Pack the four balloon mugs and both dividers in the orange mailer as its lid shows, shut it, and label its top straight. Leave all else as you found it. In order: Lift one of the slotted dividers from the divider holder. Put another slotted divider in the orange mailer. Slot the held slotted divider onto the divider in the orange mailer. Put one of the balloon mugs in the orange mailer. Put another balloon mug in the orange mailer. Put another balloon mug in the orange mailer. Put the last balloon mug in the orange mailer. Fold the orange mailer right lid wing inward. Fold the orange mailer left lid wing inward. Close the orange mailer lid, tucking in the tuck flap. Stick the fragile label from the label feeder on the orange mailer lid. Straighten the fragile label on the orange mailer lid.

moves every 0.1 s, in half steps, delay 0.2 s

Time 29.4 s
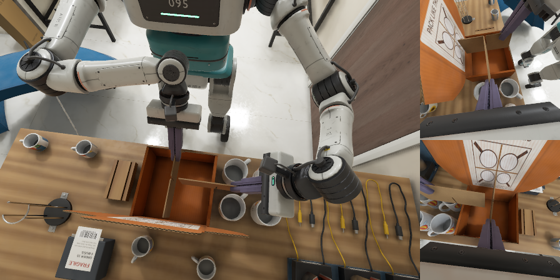C569 R479646295494585448401500512002e408597332 L520639275450587506512500599002e583611333

R500566497 L490500502
R501572499 L477502503
R500572500 L459504505
R500566500 L441504506
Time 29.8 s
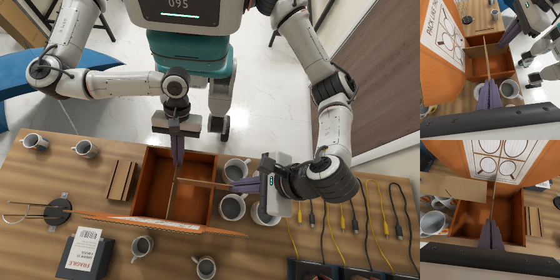C569 R479659295494585448401500512002e408603333 L518639275450586506512500599002e583611333

R500552500 L424504507
R500538500 L414506508
R500522500 L418508509
R499512501 L425510508
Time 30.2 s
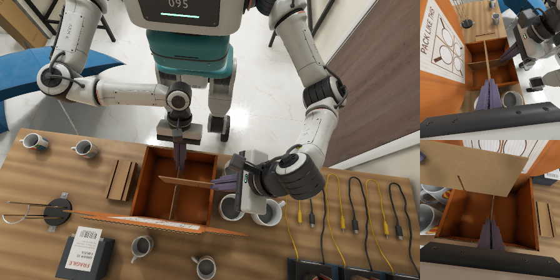C569 R479673294494585448401500512002e408611335 L502641277450587506512500599002e574612329

L444516506
L463524503
L482530502
L493530501
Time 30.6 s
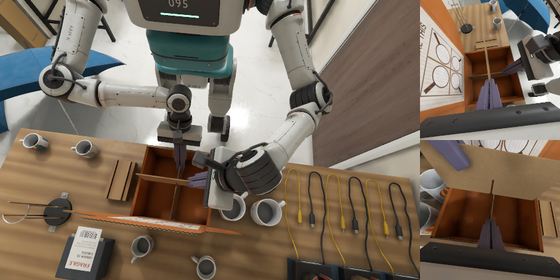C569 R478674294494585448401500512002e408612335 L489644278451587506512500599002e568613327

L500522500
L501512499
hold
hold
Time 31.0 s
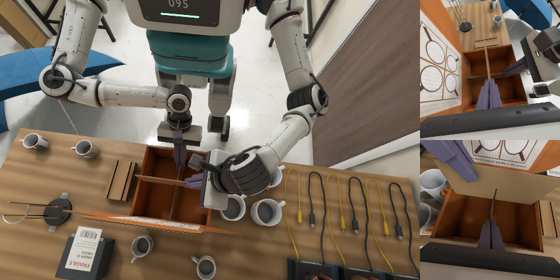C569 R478674294494585448401500512002e408612335 L488649278450586506512500599002e568616328

L500500500
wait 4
L500504500
L500508500
L500514500
L500518500
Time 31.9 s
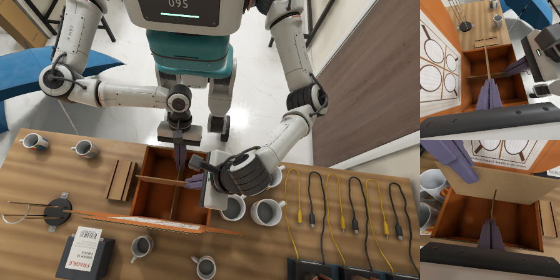C569 R478674294494585448401500512002e408612335 L488650278450586506512500599002e568617328

L500524500
L500530500
L500538500
R500502500500500500520 L500544500
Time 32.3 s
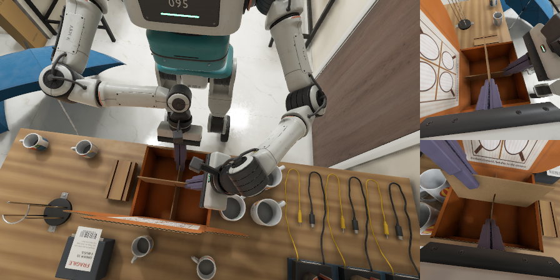C569 R478674294494585448401500512002e408612335 L488655278450586506512500599002e568618328

L501546499
L500548500e496524510
L500544500e496524510
L500542500499498499500
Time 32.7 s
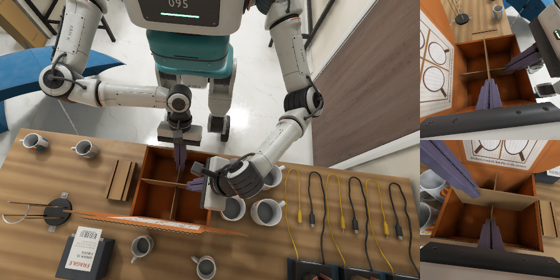C569 R478674295494585448401500512002e408612335 L488664278450586506512500599002e568622330

R501498499 L500534500
L500526500500500500520
L501516499
L500510500
